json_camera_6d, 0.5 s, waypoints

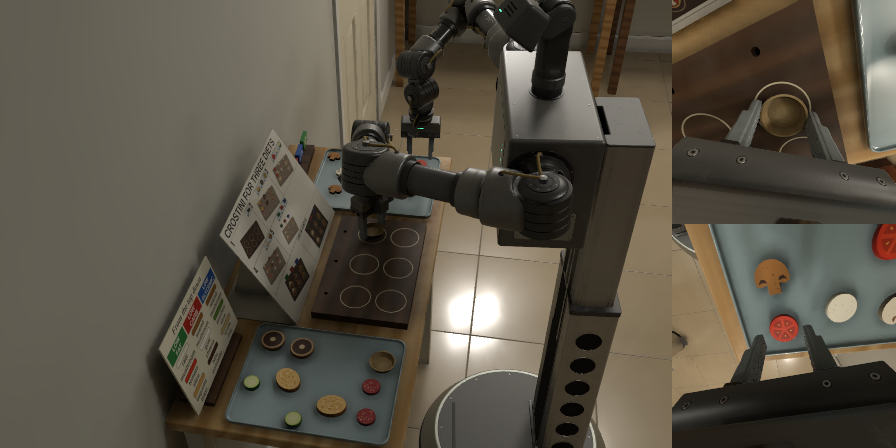R 245 -202 2221, 5 76 65, -99 -3 12, 47. L 95 10 1990, 4 76 64, 73 -46 50, 55. Base. Camera 1346, -5 -76 -65
{"right": {"position": [0.245, -0.202, 2.221], "rotation": [-0.112, 0.648, -0.753, -0.992, -0.032, 0.120], "gripper": 0.047}, "left": {"position": [0.095, 0.010, 1.990], "rotation": [-0.683, -0.448, 0.577, 0.729, -0.464, 0.503], "gripper": 0.055}, "base": [0.000, 0.000, 0.000]}

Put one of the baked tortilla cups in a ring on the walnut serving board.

{"right": {"position": [0.245, -0.202, 2.220], "rotation": [-0.112, 0.649, -0.753, -0.992, -0.032, 0.120], "gripper": 0.047}, "left": {"position": [0.095, 0.014, 1.993], "rotation": [-0.683, -0.450, 0.575, 0.729, -0.470, 0.498], "gripper": 0.063}, "base": [0.000, 0.000, 0.000]}
